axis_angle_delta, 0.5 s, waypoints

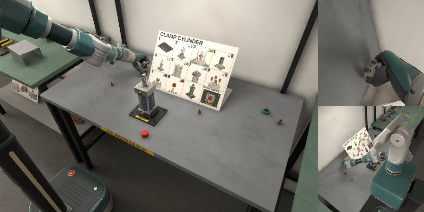R 667 -197 23, 14 -48 -86, 96 28 0, 20, tips 15 22 124, 15 71 125, 6 44 74, -10 40 66, -21 39 60. Base. Camera -229 -886 771, 61 42 -67, 52 -85 -6

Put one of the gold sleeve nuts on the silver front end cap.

position: 0.1 -0.1 -0.2; rotation: 0.35 -0.46 -0.82 0.1; gripper: 1.3; thumb: 0.0 0.5 0.0; index: 0.0 -0.4 0.0; middle: 0.0 0.0 0.0; ring: 0.0 0.0 0.0; little: 0.0 -0.1 0.0
base: 0.0 0.0 0.0
